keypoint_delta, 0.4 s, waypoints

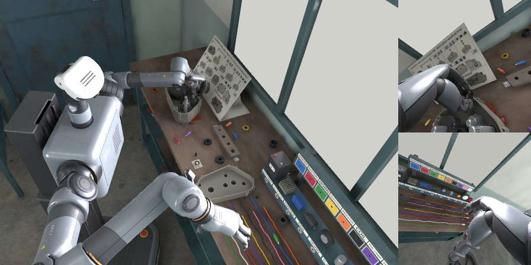R 102 853 400, 0 100 0, 100 0 -9, 96, tips 17 -13 122, 29 106 123, 6 107 125, -18 107 121. L 51 1125 1273, 1 100 0, -80 1 -60, 22, tips 16 -26 124, 25 -65 125, 6 -64 125, -13 -42 56. Base. Camera 1303, 4 75 66, 100 -5 0

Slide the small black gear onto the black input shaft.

R500500500500500500500500500 L427507559512499508484499495t502484496i499508498m500508497r500500501
